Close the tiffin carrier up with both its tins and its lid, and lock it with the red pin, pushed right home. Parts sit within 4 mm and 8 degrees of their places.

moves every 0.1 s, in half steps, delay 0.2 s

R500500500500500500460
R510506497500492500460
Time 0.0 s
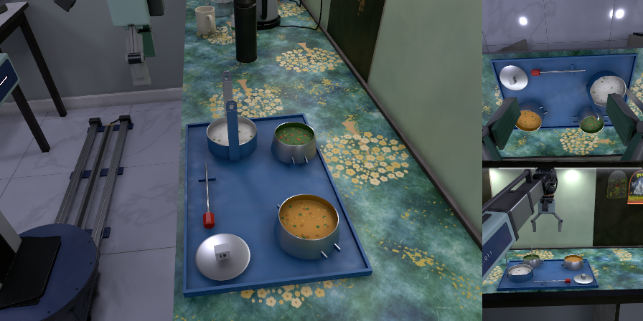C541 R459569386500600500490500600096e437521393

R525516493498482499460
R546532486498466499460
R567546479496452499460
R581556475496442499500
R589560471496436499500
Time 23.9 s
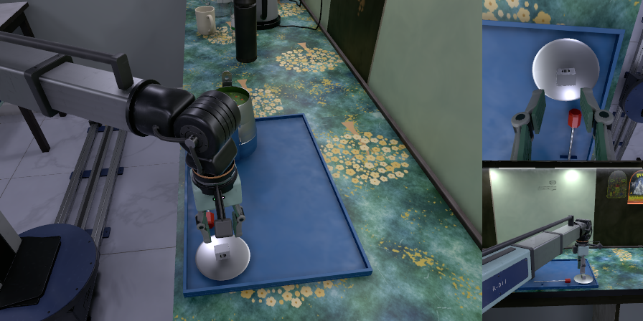C541 R488627345501600500402501479042e465570356

hold
hold
R502514501
R502528501
R502540501
R502540501500498500500
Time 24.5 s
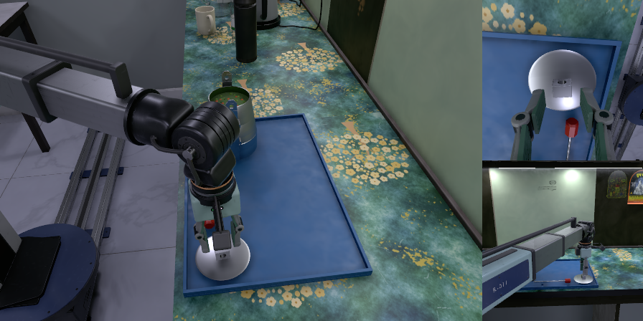C541 R487629343500600500402500479042e465572354

R500528500
R500516500
hold
hold
hold
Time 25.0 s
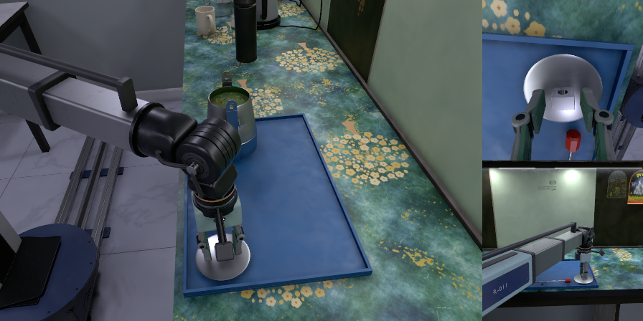C541 R488636343500600500402500478042e465577354

R500500500500500500460
R500500500500500500460
R500500500500500500460
R500500500500500500460
hold
hold
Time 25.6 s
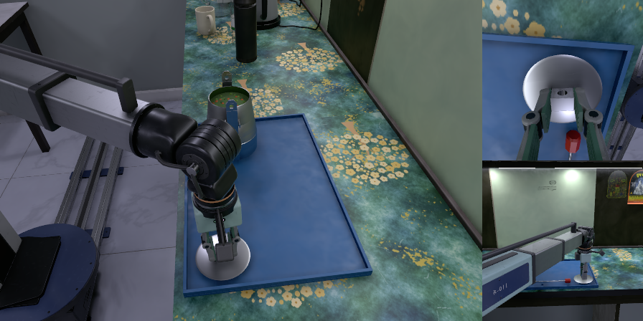C541 R488636343500600500402500478025e465578354

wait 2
R501478503
R501454509
R501422524500502500500
R501400541
R502386555500504500500
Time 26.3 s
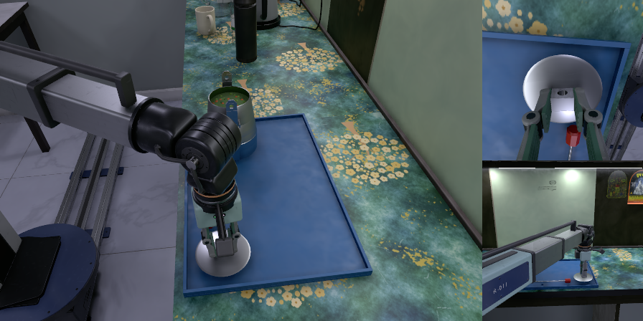C541 R488632344500600500402500478025e465575354

R501380563
R501378567
R503380572500504500500
R503386579
R503394588502504501500
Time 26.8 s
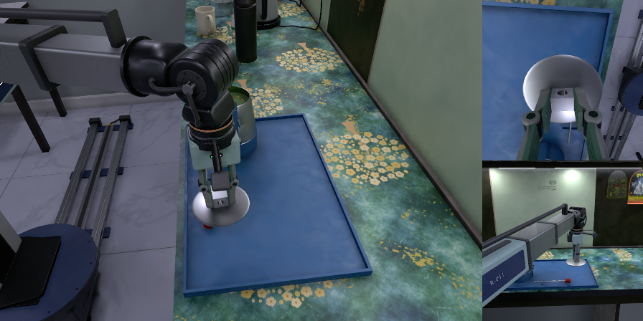C541 R488609355500600499402500480025e465557364

R503406600502504501500
R503420611
R503436620500504500500
R504452629500504500500
R506468634500504500500
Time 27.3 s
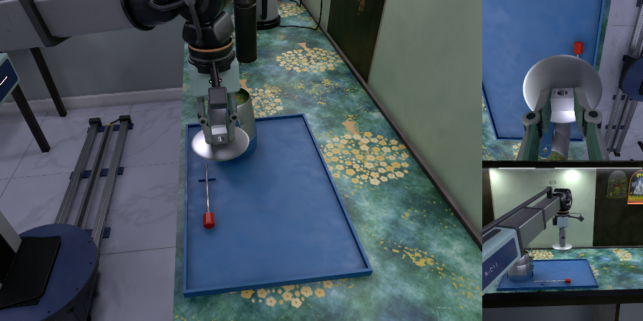C541 R489590373500600500401500483025e465539379

R505482638
R505492638500504500500
R504498640
R504502640500504500500
R505508636
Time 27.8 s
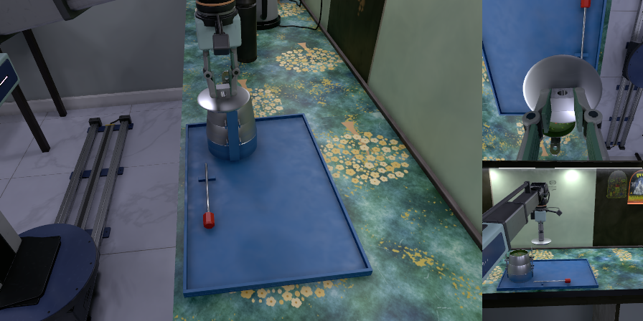C541 R490584400500600499401500485025e466533402

R505530621502504501500
R504552597
R502562564
R501558535500502500500
R500538515
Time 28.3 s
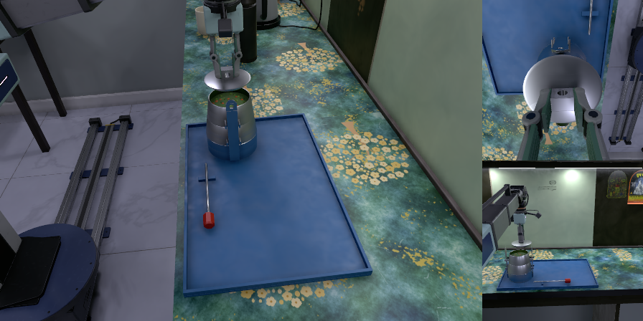C541 R491590424500600499401500488025e466536424

hold
hold
hold
hold
R500510500
R500520500
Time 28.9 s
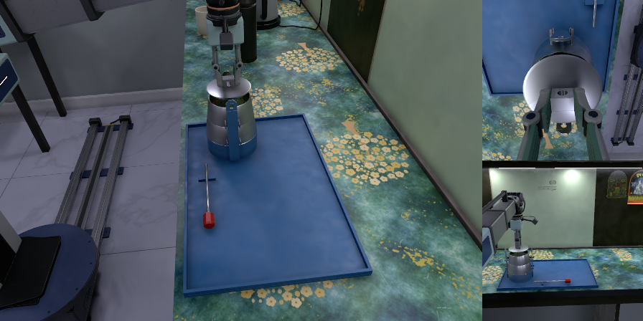C541 R491596427500600499401500488025e466543428

R500526500
R500524500
R500520500
R500518500
hold
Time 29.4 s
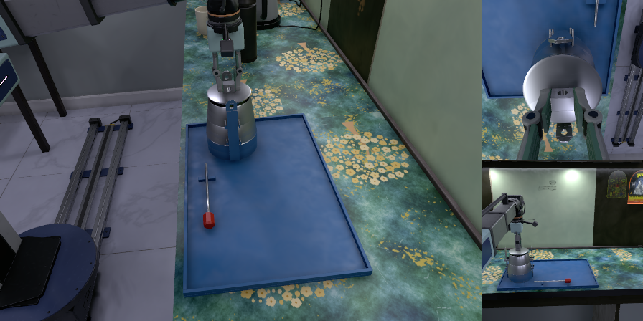C541 R491599427500600499401500488025e466546428

hold
R498502499
hold
hold
hold
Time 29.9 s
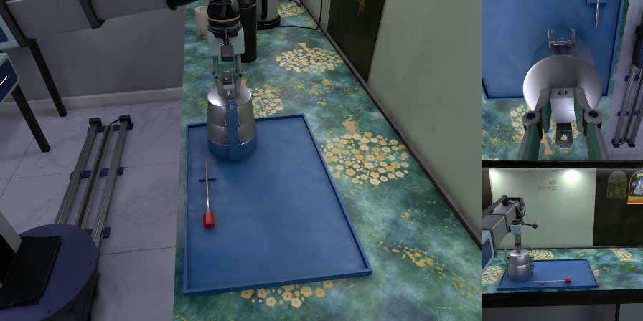C541 R491601427500600499401500488025e466548428

R500500500500500500517
hold
hold
hold
hold
hold
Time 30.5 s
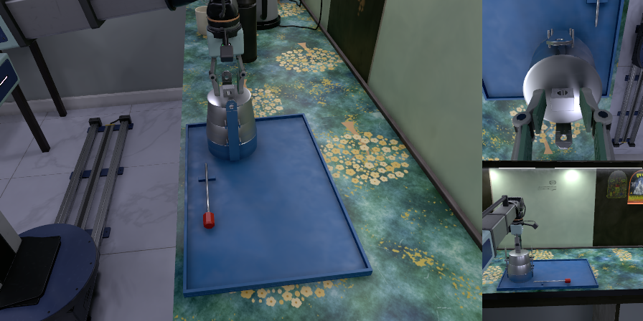C541 R491601427500600499401500489042e466548428

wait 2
R500478496
R499456487502500501497
R493440452504500500497
R486442417506500500500
R482456385508500501500
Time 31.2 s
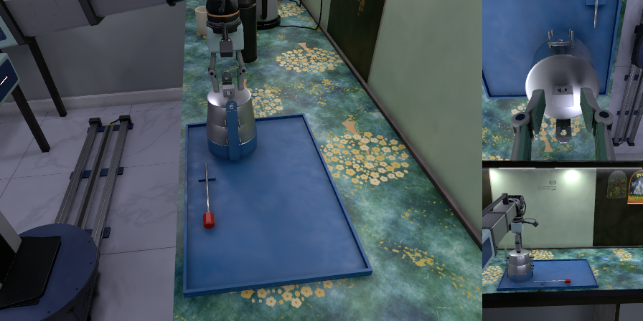C541 R490598426500600500401500489041e466546427

R480476369510500502500
R480510367510500502500
R481540371513500501500
R479570381510500502500
R481588391510500502500
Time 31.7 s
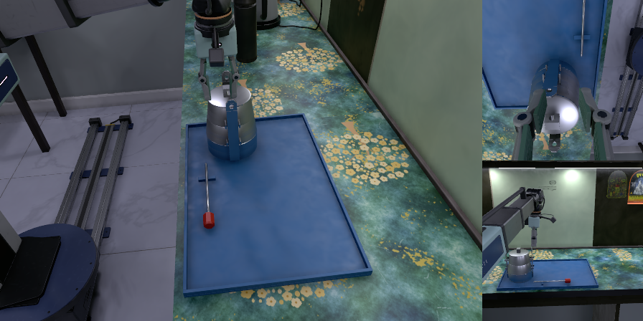C541 R487592404499600506401500489039e464539407

R482598396510502502500
R483602398510502502500
R484602396511502500500
R485602399509500499500
R484600401508500501500
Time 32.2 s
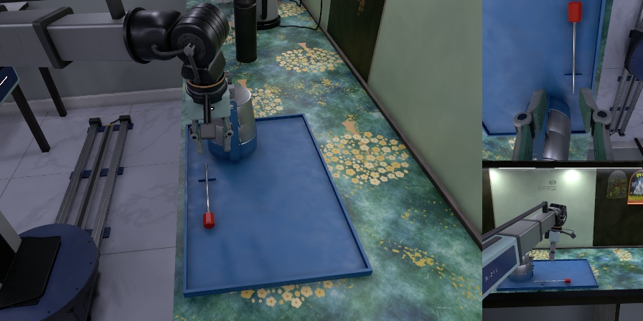C541 R483610382498599514401500489039e461554384

R485594408508500501500
R488576424
R490556444504500500500
R494534467
R498516484502500501500
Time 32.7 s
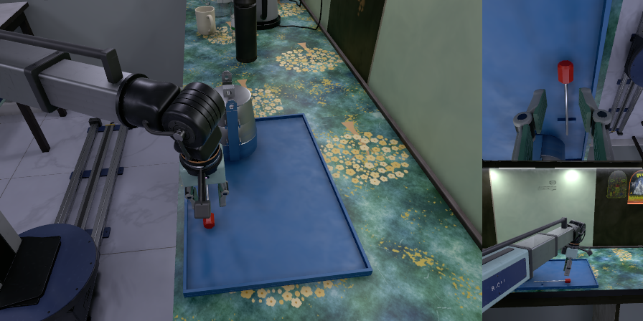C541 R481628364498598520401500489039e459571364

hold
hold
hold
hold
R499516504
R500530506
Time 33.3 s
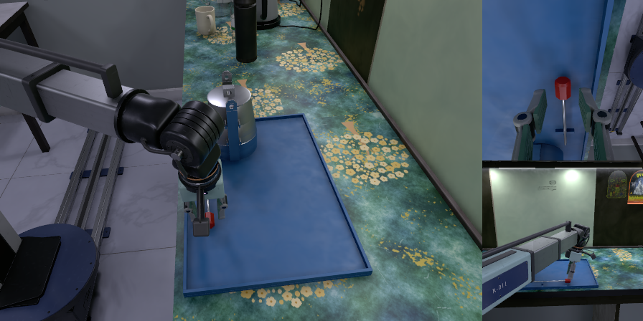C541 R480631361498598521401500489039e459575360

R498542510
R499542508
R500528506
hold
R499506502
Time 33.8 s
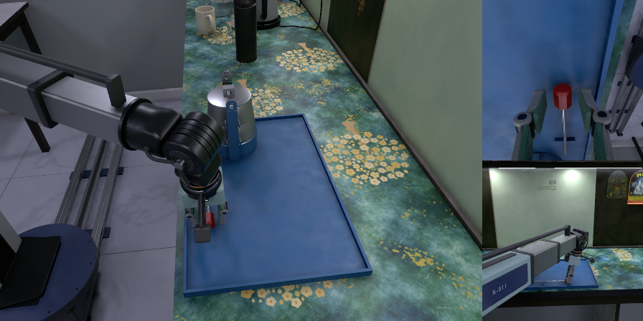C541 R480637362498598521401500489039e459579361

hold
hold
hold
R500500500500500500461
hold
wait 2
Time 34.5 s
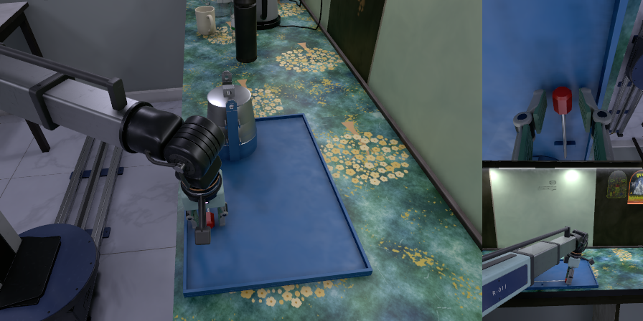C541 R480638362498598521401500489039e459581361

hold
hold
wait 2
R500480500
R503456499
R506422500
